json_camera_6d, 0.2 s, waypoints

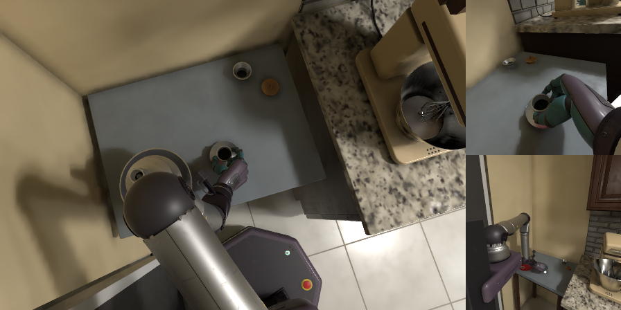R -23 -1 996, -30 -47 83, 90 -43 8, 28, tips 15 16 124, 15 76 126, 6 43 74, -10 40 66, -21 39 60. Base. Camera 1803, 0 -17 -98
{"arm": {"position": [-0.023, -0.001, 0.996], "rotation": [-0.320, -0.769, -0.554, 0.898, -0.433, 0.081], "gripper": 0.028, "thumb": [0.015, 0.016, 0.124], "index": [0.015, 0.076, 0.126], "middle": [0.006, 0.043, 0.074], "ring": [-0.010, 0.040, 0.066], "little": [-0.021, 0.039, 0.060]}, "base": [0.000, 0.000, 0.000]}

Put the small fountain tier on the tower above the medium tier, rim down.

{"arm": {"position": [-0.023, -0.001, 0.996], "rotation": [-0.320, -0.768, -0.554, 0.898, -0.433, 0.081], "gripper": 0.012, "thumb": [0.015, 0.019, 0.123], "index": [0.015, 0.071, 0.125], "middle": [0.006, 0.044, 0.074], "ring": [-0.010, 0.040, 0.066], "little": [-0.021, 0.039, 0.059]}, "base": [0.000, 0.000, 0.000]}
